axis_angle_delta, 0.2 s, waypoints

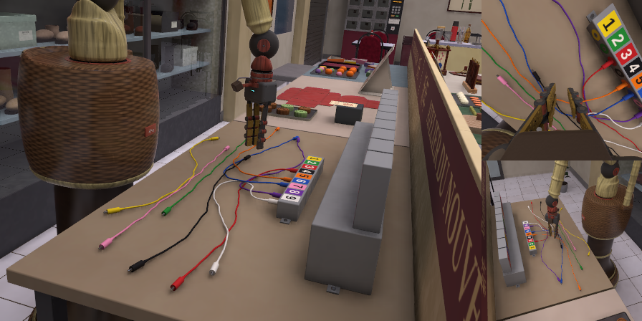R 490 115 88, 0 0 -100, 81 -59 0, 26. Base. Camera 839 -1136 486, -28 90 -34, 94 32 7

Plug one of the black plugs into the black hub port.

position: -0.5 0.6 -0.2; rotation: -0.02 0.02 1.00 3.0
base: 0.0 0.0 0.0
